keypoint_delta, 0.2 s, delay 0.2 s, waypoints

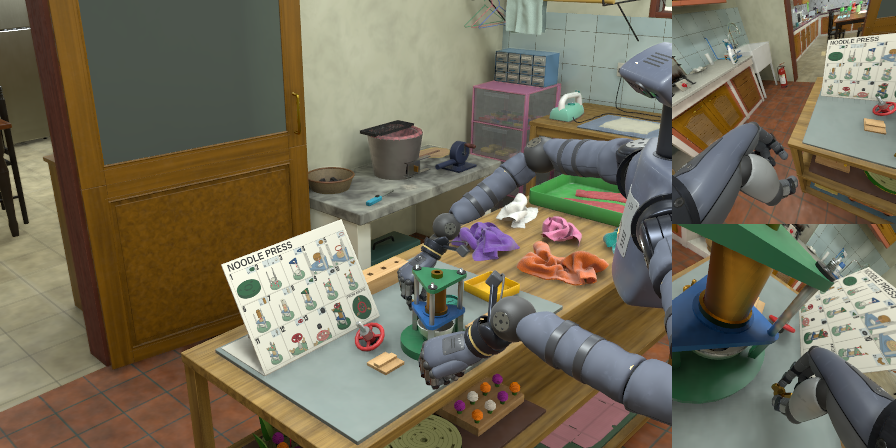R 182 916 1694, 0 100 0, -89 0 -45, 4, tips 15 33 124, 15 59 126, 7 44 67, -9 40 59, -21 40 53. L 168 743 1106, 4 91 42, 100 0 -9, 15, tips 15 -26 124, 15 -68 125, 7 -43 74, -10 -40 66, -22 -39 59. Base. Camera 978, -1 37 93, 100 3 0

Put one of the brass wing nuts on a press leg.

R450420460489500505511500495t501508498i501493498m500500500r499502500l500500501 L499501499497498504506498503t500500500i500500500m500500500r500500500l500500500 B500500500
